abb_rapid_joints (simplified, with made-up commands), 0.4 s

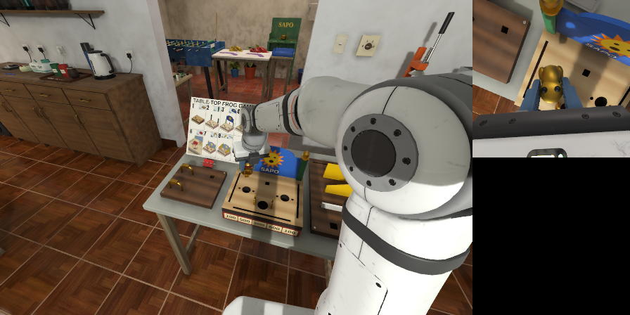R joints -24 9 111 0 46 2, 506 202 153, 22 10 -97, 38 -93 -1, 33. Torso joints 365. Base. Camera 8 164 603, 76 12 -63, 16 -99 0
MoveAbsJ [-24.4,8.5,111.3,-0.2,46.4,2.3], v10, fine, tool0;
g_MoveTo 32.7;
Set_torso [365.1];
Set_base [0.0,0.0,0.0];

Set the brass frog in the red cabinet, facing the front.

MoveAbsJ [-19.2,7.7,113.6,-4.3,45.4,17.2], v150, fine, tool0;
g_MoveTo 0.0;
Set_base [0.1,0.0,0.0];
